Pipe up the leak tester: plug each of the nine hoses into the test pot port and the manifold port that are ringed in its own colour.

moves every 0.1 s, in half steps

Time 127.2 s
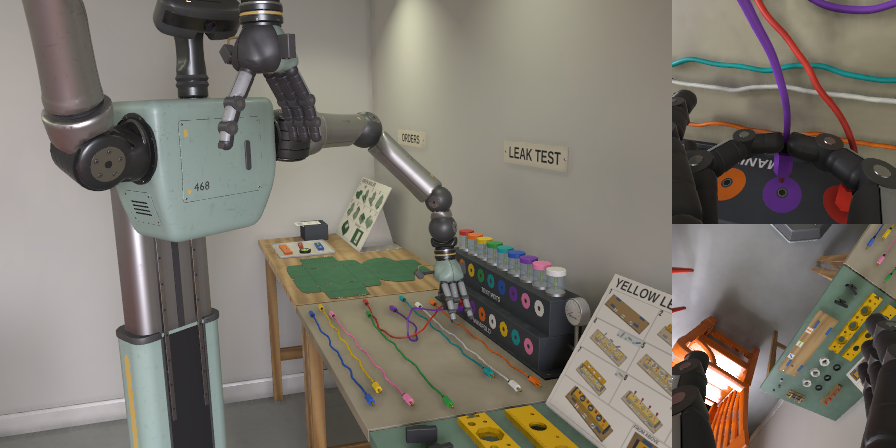C512 R477515473500600500566500575126t500425645i523574647m500574647r477574647e400447482 L574651658506598484480517597001t500511628i523423645m500493630r477416643e518525684

L520496507
L516496507
L511500503
L507502500
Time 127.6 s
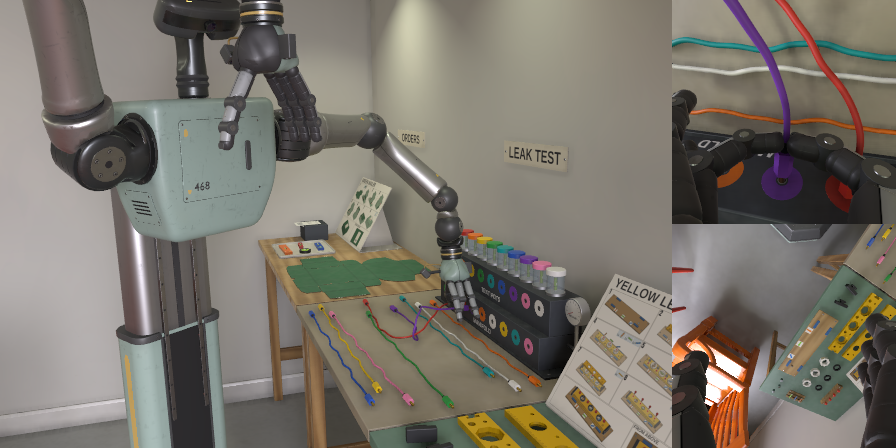C512 R477515473500600500566500575126t500425645i523574647m500574647r477574647e400447482 L578651659506598484481517597001t500511628i523423645m500493630r477416643e521526682

L505500501501500497500
L506500499501500495500
L511498498500500493500
L517498497500502493500
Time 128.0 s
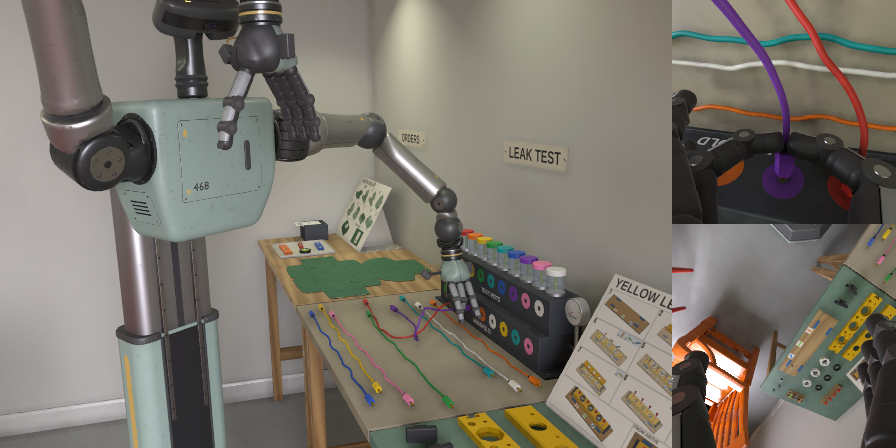C512 R477515473501600500566500575126t500425645i523574647m500574647r477574647e400447482 L579651659509598484481517597001t500511628i523423645m500493630r477416643e521526682

L522496498
L523494500501500497500
L529492502
L533494501
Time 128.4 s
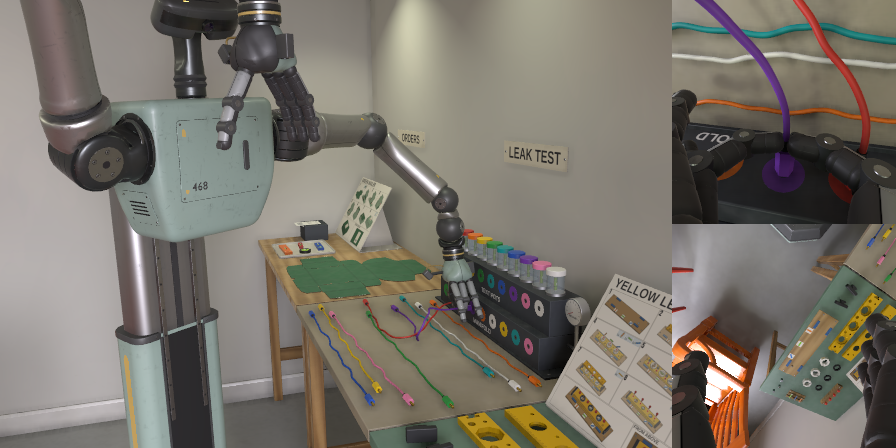C512 R476515473501600500566500575126t500425645i523574647m500574647r477574647e400447482 L581651659510598485481517597001t500512628i523423645m500493630r477416643e522526681

L538496501
L536496502
L539494500
L544492500
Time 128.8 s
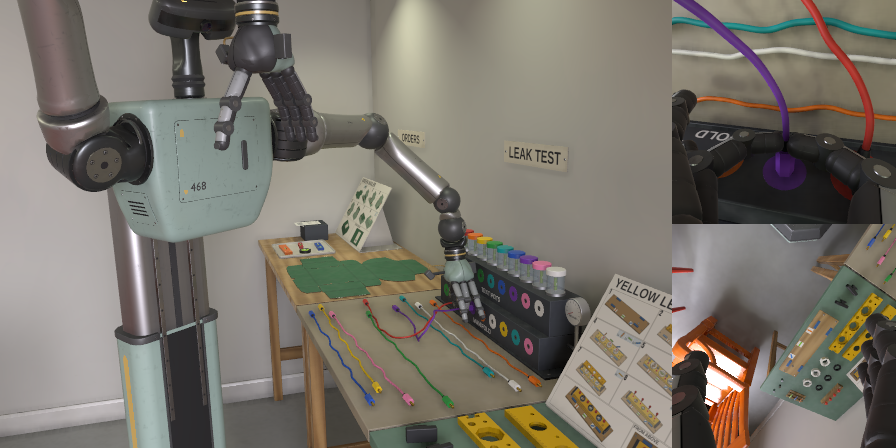C512 R476515472501600500566500575126t500425645i523574647m500574647r477574647e400447482 L582651659509599485481516597001t500511628i523423645m500493630r477416643e524526680

L544490500
L542488501
L531492501
L517496497
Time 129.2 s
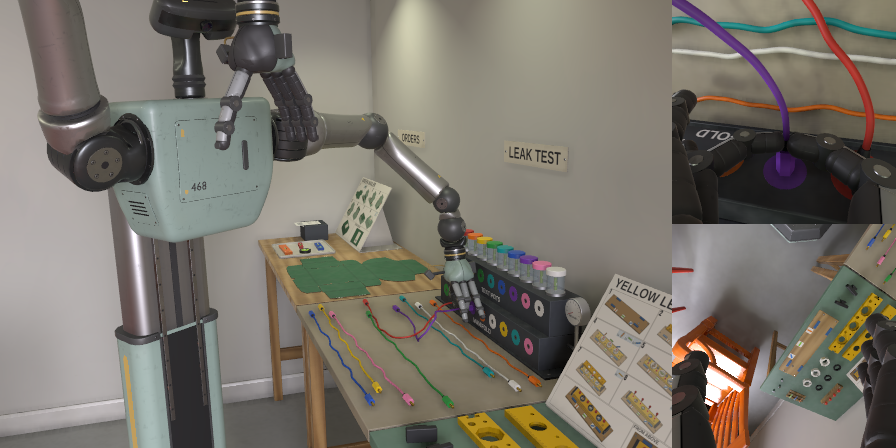C512 R476515473501600500566500575126t500425645i523574647m500574647r477574647e400447482 L582651659510598485481516597001t500512628i523423645m500493630r477416643e523526680

L507498496
L500500496
L500498496
hold
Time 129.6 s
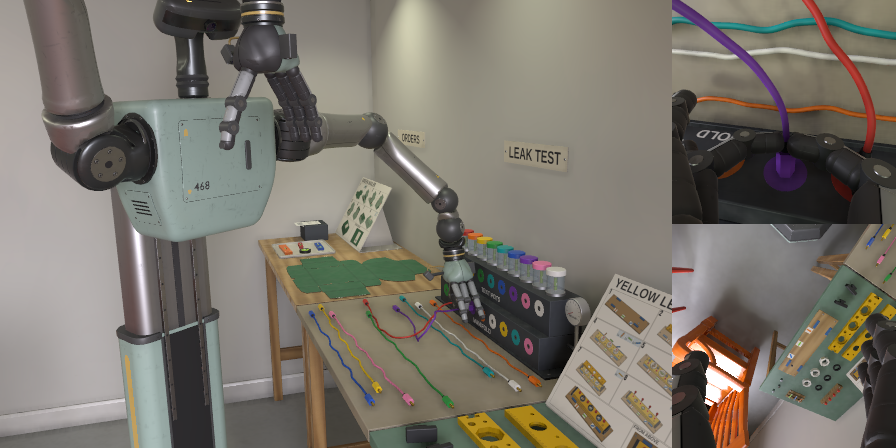C512 R477515473500600500566500575126t500425645i523574647m500574647r477574647e400447482 L581651659511598485481517597001t500512628i523423645m500493630r477416643e522526682

hold
hold
L501498497t500487493i500499500m500520486
L500496500t500492495i500493497m500514490r500492495
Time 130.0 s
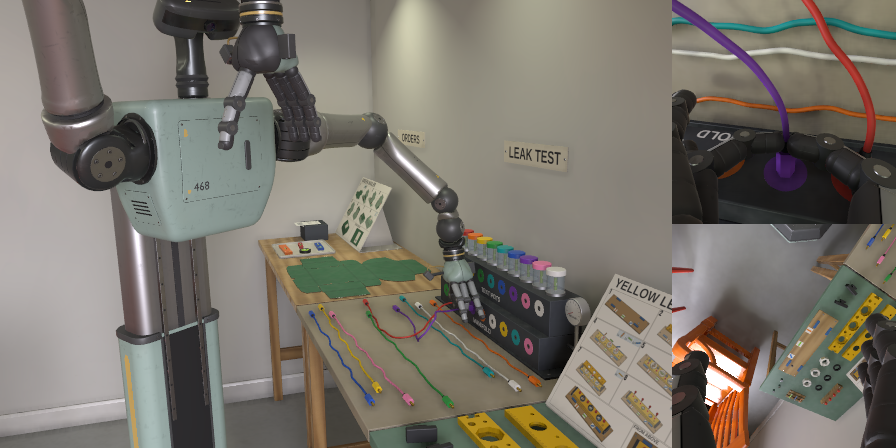C512 R477515473500600500566500575126t500425645i523574647m500574647r477574647e400447482 L581651659511598485481517597001t500512628i523422645m500493630r477416643e522526682

L500496500500500500500t500501499i500483491m500500497r500486490
L499494498t500507501i500482489m500491500
L499480498t500508501i500482487m500489500r500487489
L496460498t500508501i500489492m500489501r500490491
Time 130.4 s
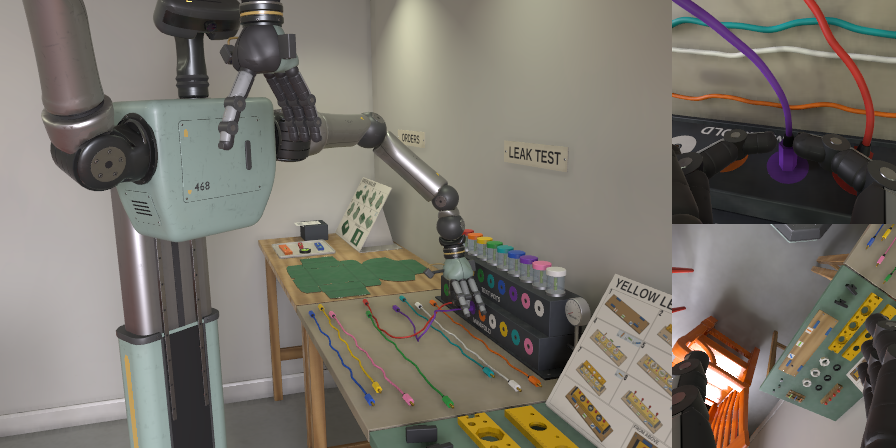C512 R477515473500600500566500575126t500425645i523574647m500574647r477574647e400447482 L582649659511598485481517597015t500517629i523402633m500485630r477404635e521525682

L492436498500502500500t500505501i500493494m500495501
L488420491500508500500t500502501r500493494
L481428456501522502500t500499500r500493494
L472448414504538502500t500499500i500497497m500501500r500496496
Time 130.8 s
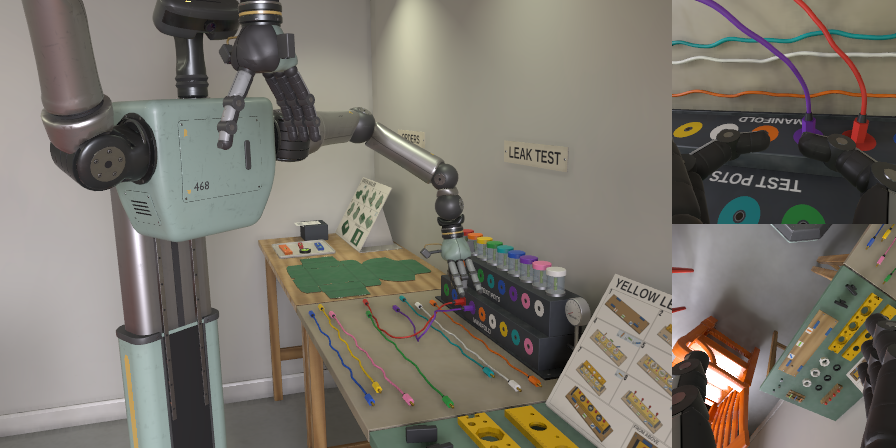C512 R477515473500600500566500575126t500425645i523574647m500574647r477574647e400447482 L579634652509598484493517598020t500520629i523400632m500482630r477398629e514522687

L473470388504550502500r500499499
L476488377505554504500
L488496373506556503500r500497498
L499496373505556501500
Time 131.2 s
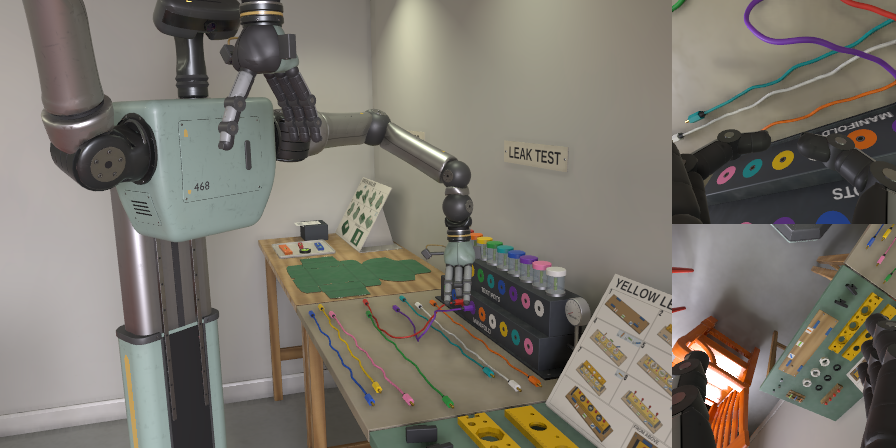C512 R477515473500600500566500575126t500425645i523574647m500574647r477574647e400447482 L575631625501599487534512593019t500520629i523400631m500482630r477398630e524523680

L516496377504554502500r500498498
L530498378504556500500e588520406
L544498381504556500500
L555498384506554499500
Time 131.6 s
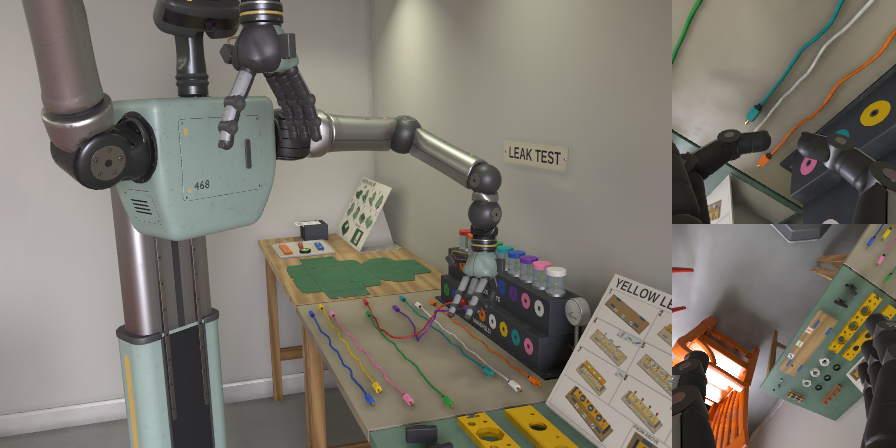C512 R477515473500600500566500575126t500425645i523574647m500574647r477574647e400446482 L584631599495599491569510571019t500520629i523400631m500482630r477397628e543528660

L558502389505554497500
L565500390503556498500
L564508395503556498500e544508351
L557522404504550495500e530510350
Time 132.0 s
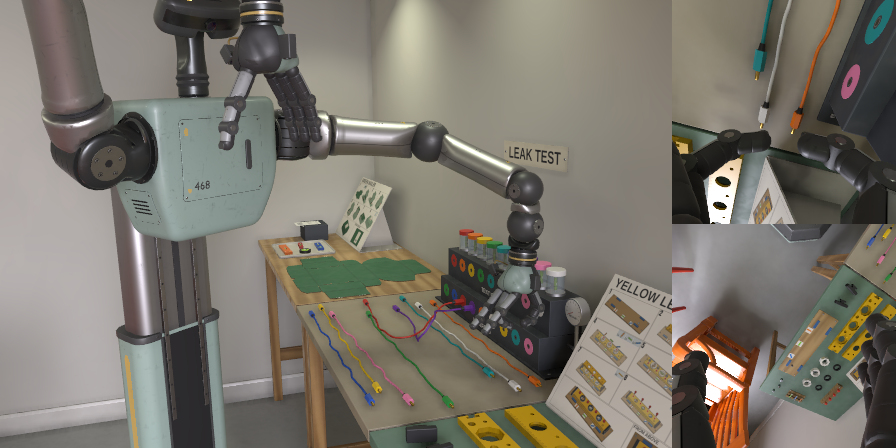C512 R477515473500600500566500575126t500425645i523574647m500574647r477574647e400446482 L598633575493600497593508536019t500520629i523400631m500482630r477397629e555531630

L542544426503538494500
L522564459502522496500
L506560487501510497500
L500542500
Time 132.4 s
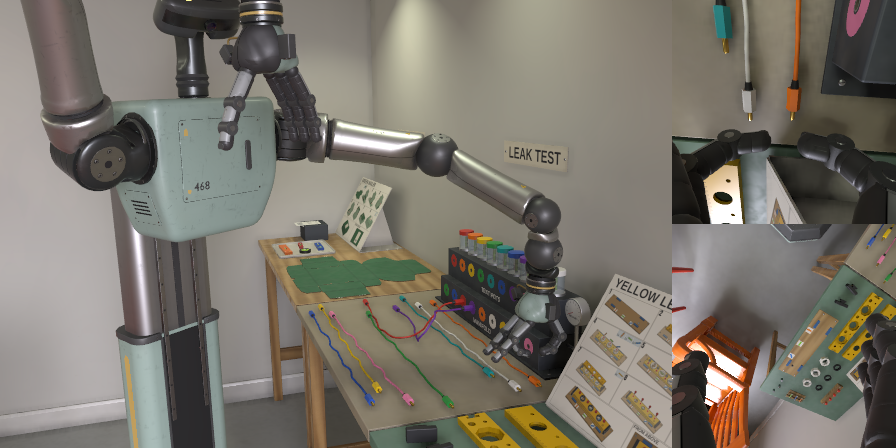C512 R477515472500600500566500575126t500425645i523574647m500574647r477574647e399446482 L603646567495600499597505522019t500520629i523400631m500482630r477397629e556537609

L498520504
hold
hold
L497498499
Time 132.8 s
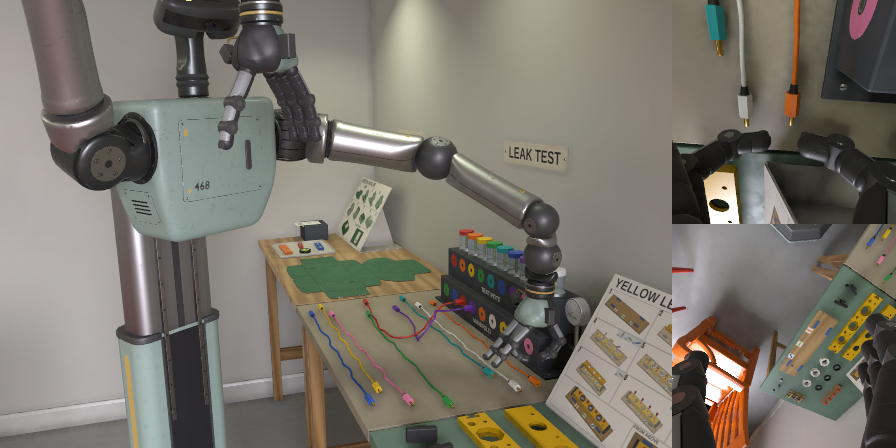C512 R477515473500600500566500575126t500425645i523574647m500574647r477574647e399446482 L603647567495600499597505522019t500520629i523400631m500482630r477397629e556539609

L497498499
hold
R496504500
R496510500e506512499 L497494502e501504497
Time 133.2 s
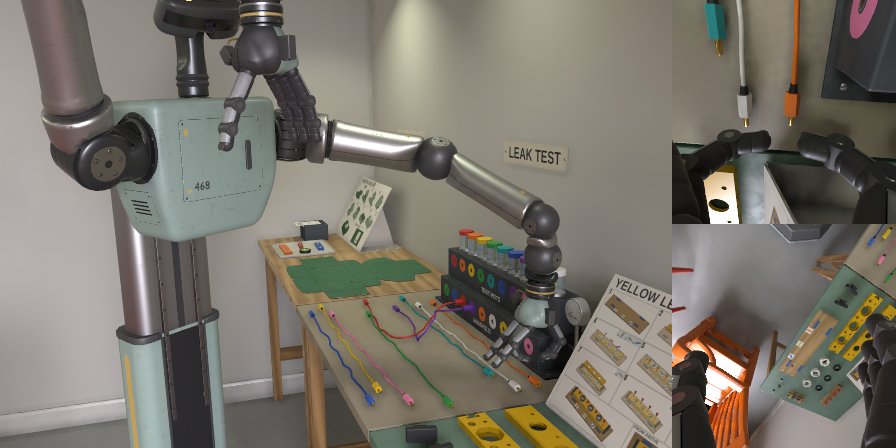C512 R477516473500600500566500575126t500425645i523574647m500574647r477574647e399447481 L603647567495600499597505522019t500520629i523400631m500482630r477397629e556539609

R496518500e507522500 Le503510501
R496526500e507528500 Le502514503
R497530499e507532500 L497496499e502516503
R497534499e507538500 Le502518503
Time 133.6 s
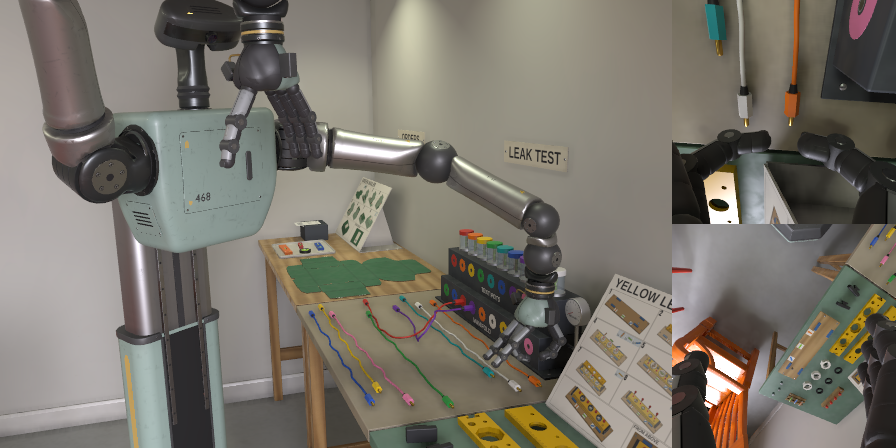C512 R477522473500600500566500575126t500425645i523574647m500574647r477574647e400452481 L603647567495600499597505522019t500520629i523400631m500482630r477397629e557541611

R496536500e505540501 Le503518505
R496536500e505540501 Le502520503
R496534500e505536501 Le501520502
R496530500e507532500 Le502518499
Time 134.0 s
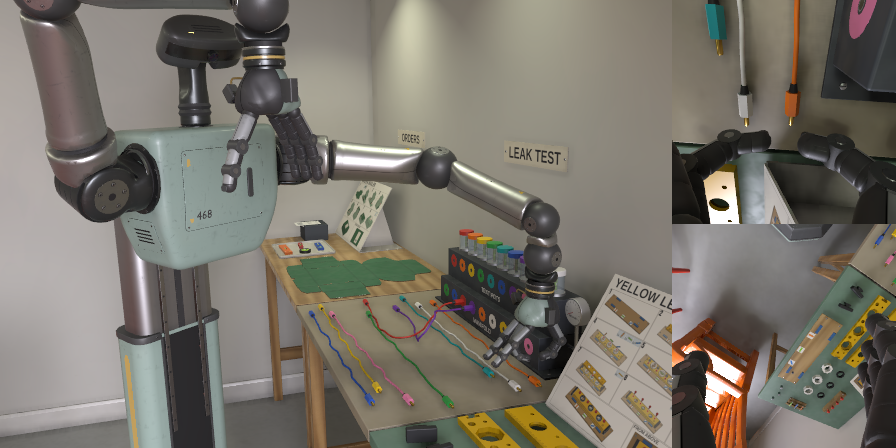C512 R477530473500600500566500575126t500425645i523574647m500574647r477574647e400461482 L603647567495600499597505522019t500520629i523400631m500482630r477397629e557545614

R496526500e506528499 L498498501e502516499
R496520500e506522499 Le501512497
R497512499e506512499 L497498499
hold
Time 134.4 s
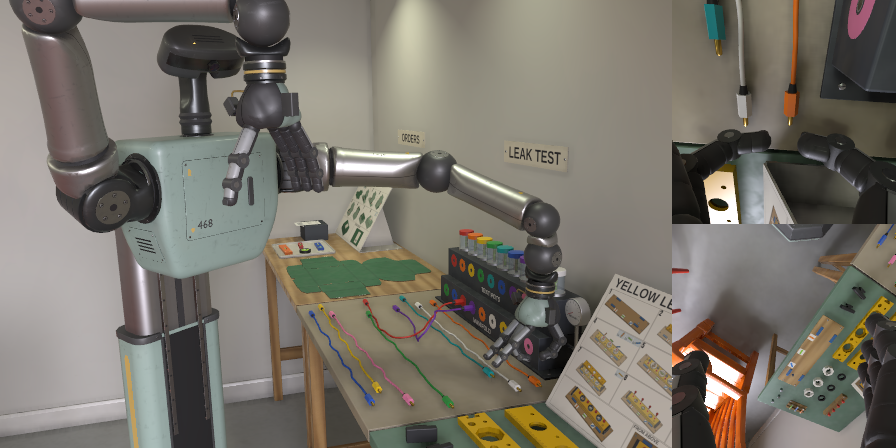C512 R477534473500600500566500575126t500425645i523574647m500574647r477574647e400465482 L603647567495600499597505522019t500520629i523400631m500482630r477397629e557547615

R496500500
hold
hold
L498508497497500502500
L499518494493500504500
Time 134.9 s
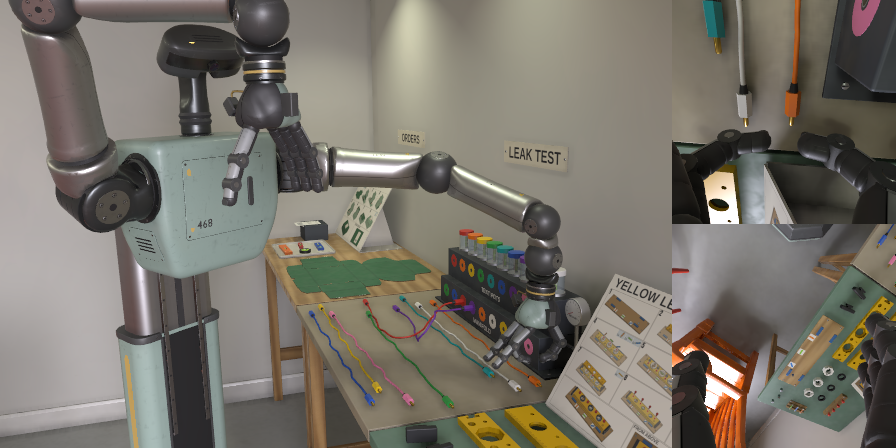C512 R477534473500600500566500575126t500425645i523574647m500574647r477574647e400465481 L603649566494600497597507522019t500520629i523400631m500482630r477397629e557548614

L500528493490498506500
L503536489485498509500
L504540486485498509500
L502538487486498508500
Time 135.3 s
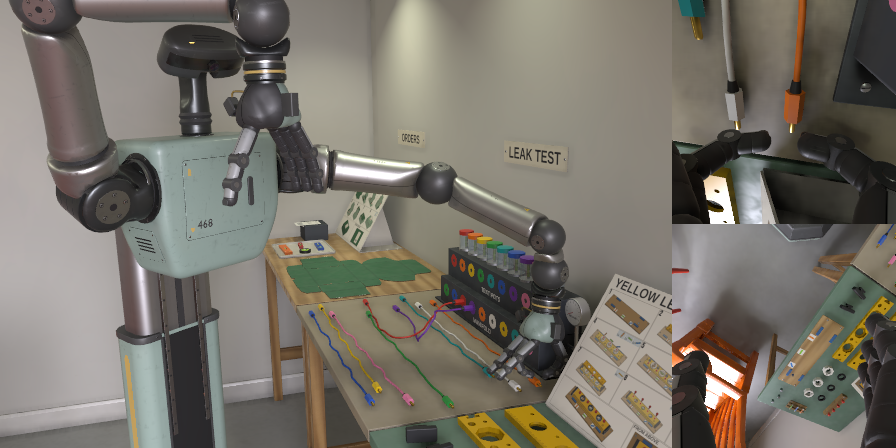C512 R477534473500600500566500575126t500425645i523574647m500574647r477574647e400465481 L604657564487598487596515522019t500520629i523400631m500482630r477397629e557554611

L500530493491498505500
L498520497t500498500i500498498m500501500
L496512500t500495500m500505500
L496504500
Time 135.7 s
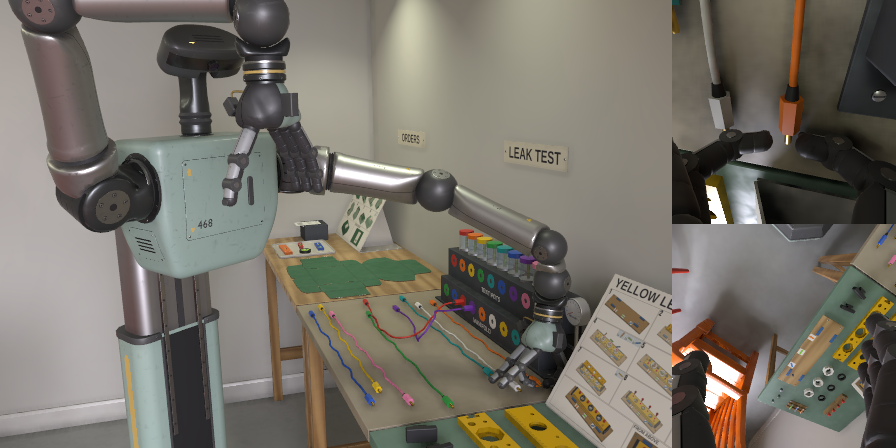C512 R477534473500600500566500575126t500425645i523574647m500574647r477574647e399465481 L605661563486598484596517523014t500517628i523400632m500485630r477397629e556558608

L496504500m500505500
Lt500497500i500497497m500505500
Lt500498501m500505500
L493500500t500497501m500505500
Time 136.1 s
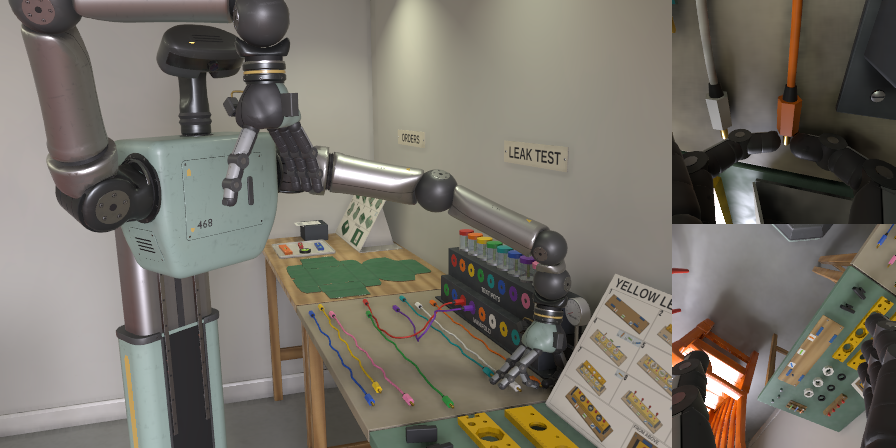C512 R477534473500600500566500575126t500425645i523574647m500574647r477574647e400465481 L605662563486598484596517523005t500514628i523401632m500490630r477397629e556558607

L495482499504500502500t500497501m500505500
L495464496506500503500t500497501m500505500
L500470481511500503500t500496500
L501492469515500505500t500496500e478512376
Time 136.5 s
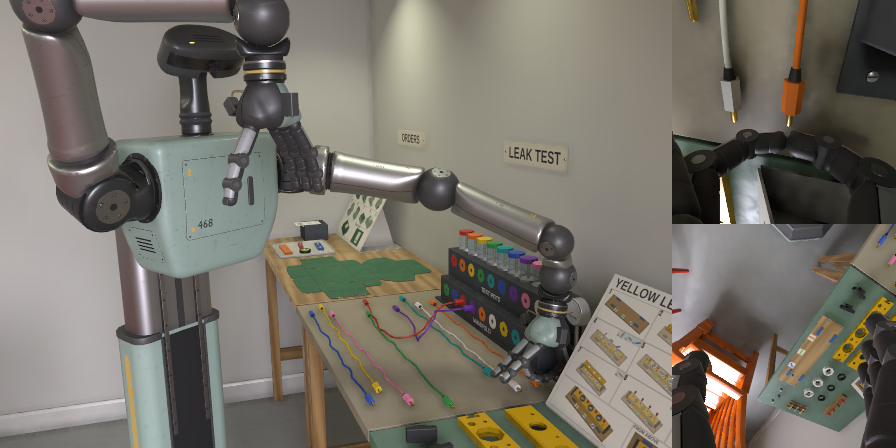C512 R477534473500600499566500575126t500425645i523574647m500574647r477574647e400465481 L605658560483598490595518524000t500510629i523401633m500495631r477397629e556556601

L503502461514500504500t500495500
L504512472t500498498m500505497r500501501
L500526488503500498500t500496497i500497498m500508495r500503502
L498520504t500501498m500503497r500502502
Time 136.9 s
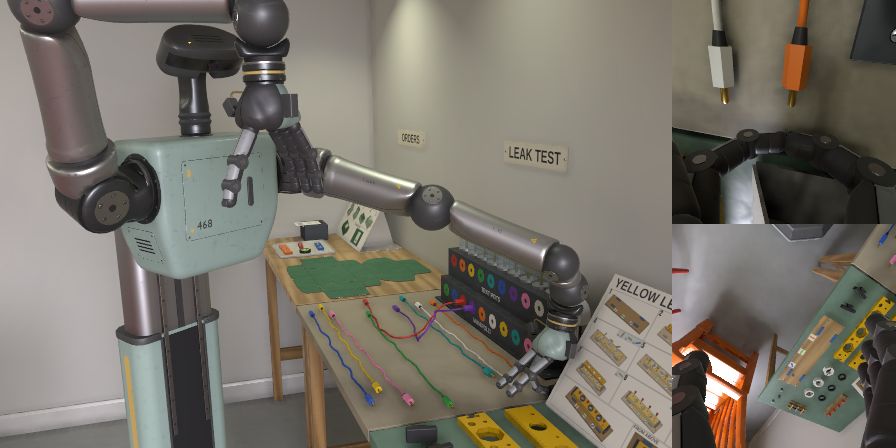C512 R477534472500600500566500575126t500425645i523574647m500574647r477574647e400465481 L607662555483598496595518525000t500509629i523400632m500496630r477399630e549563581

Lt500506500i500496497m500493500r500500501
Lt500510500m500487500r500498499
Lt500509501
Lt500509502
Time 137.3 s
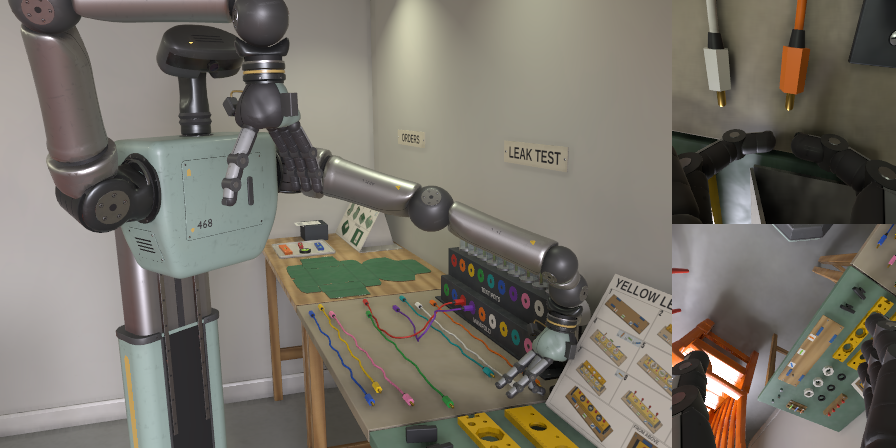C512 R477534473500600500566500575126t500425645i523574647m500574647r477574647e399465481 L607662556483598496595518525013t500515628i523399630m500485630r477398630e549563580

Lt500507502
Lt500507502i500498498
hold
Lt500506502
Lt500505503
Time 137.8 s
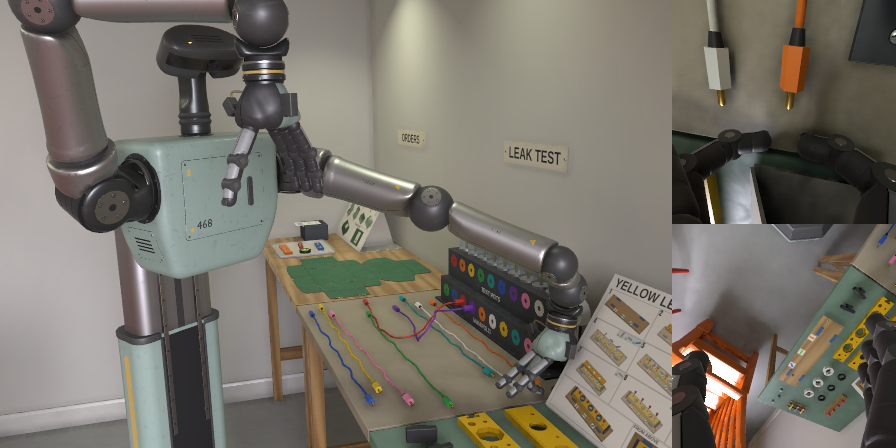C512 R477534473500600500566500575126t500425645i523574647m500574647r477574647e400465481 L607662556483598496595517525019t500520627i523399631m500483630r477397629e549563580

L495498503
L493494504
L494484506t500503503
L493472509
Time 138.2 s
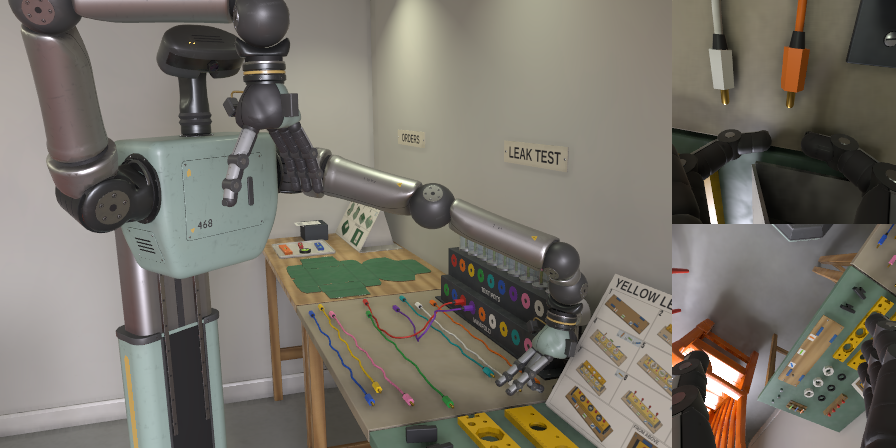C512 R477534473500600500566500575126t500425645i523574647m500574647r477574647e400465481 L607660556483598496595517525022t500523630i523399631m500483630r477397629e550562581

L493458509t500498500e520462530
L492456510t500497499e522454541
L491470508t500496498e510474522
Le500498500
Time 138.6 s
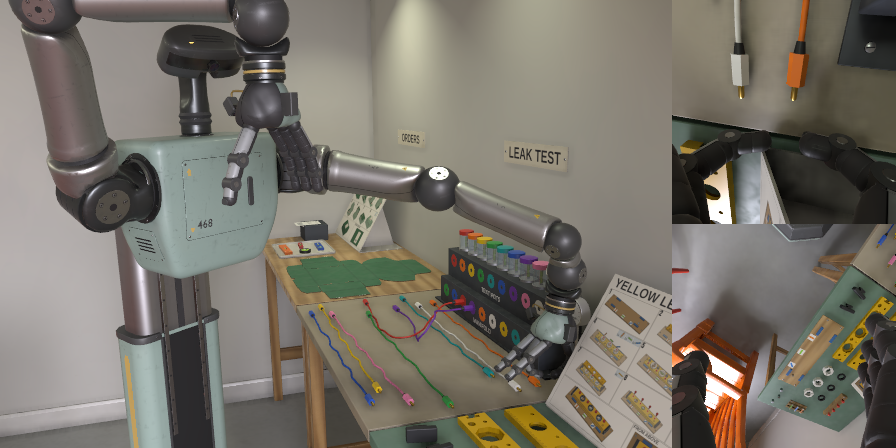C512 R477534473500600500566500575126t500425645i523574647m500574647r477574647e399465481 L606653557483598496595517525020t500520629i523399631m500483630r477397629e554554589

hold
Lt500499500
hold
hold
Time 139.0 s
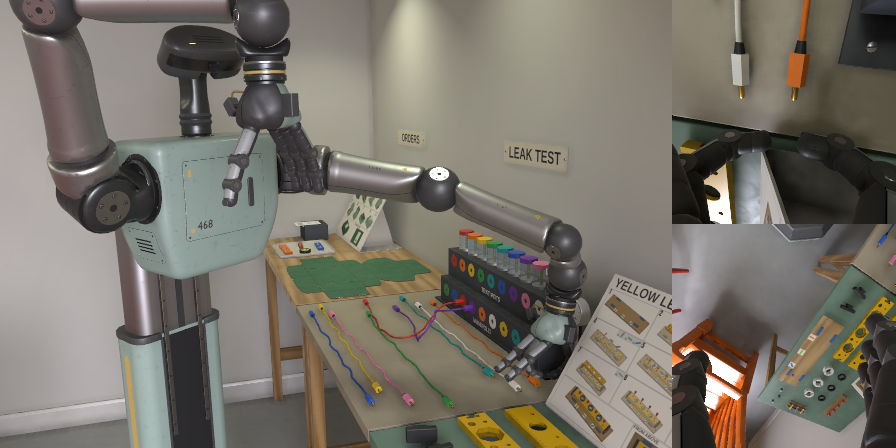C512 R477534473500600500566500575126t500425645i523574647m500574647r477574647e400465482 L606653557483598496595518525019t500519629i523399631m500483630r477397629e554554589

L493496504
L491496505
hold
hold
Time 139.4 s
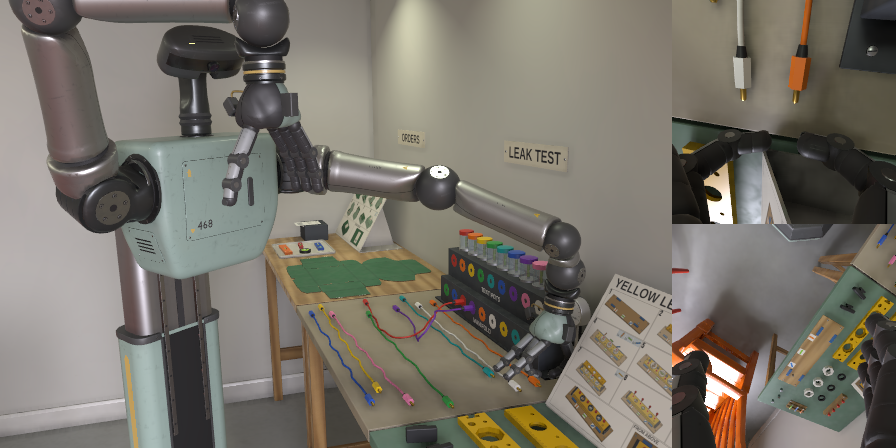C512 R477534473500600500566500575126t500425645i523574647m500574647r477574647e399465482 L606653558483598496595518525019t500519629i523399631m500483630r477397629e554554590

L494496501
hold
hold
L493494504501500497500
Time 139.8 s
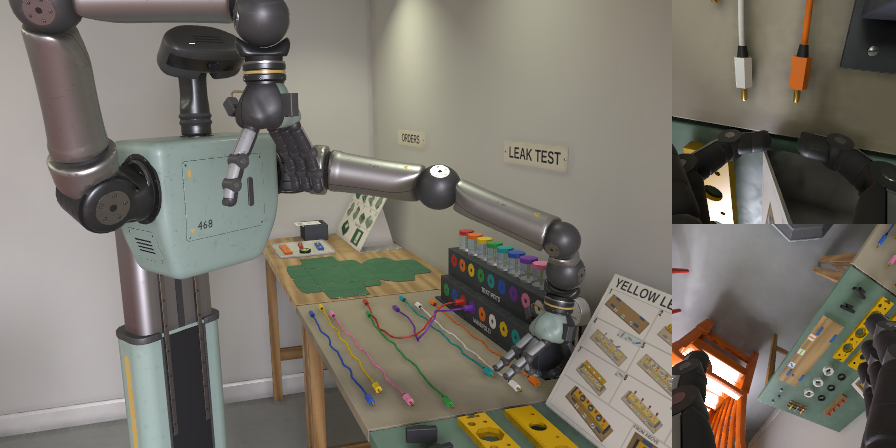C512 R477534473500600500566500575126t500425645i523574647m500574647r477574647e400465482 L606653558483598496595517525019t500519629i523399631m500483630r477397629e554553591

L494488506500500493500
L495480508503500489500
L494476510504500486500
L495476508502500487500
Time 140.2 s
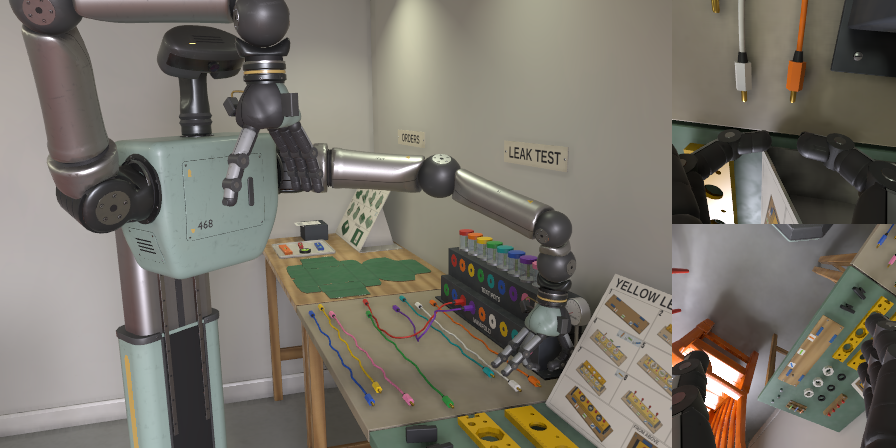C512 R477534473500600500566500575126t500425645i523574647m500574647r477574647e399465482 L606649560492600498596508525019t500519629i523399631m500483630r477397629e557548602

L496482505502500492500
L498490501501500495500
L497496499
hold
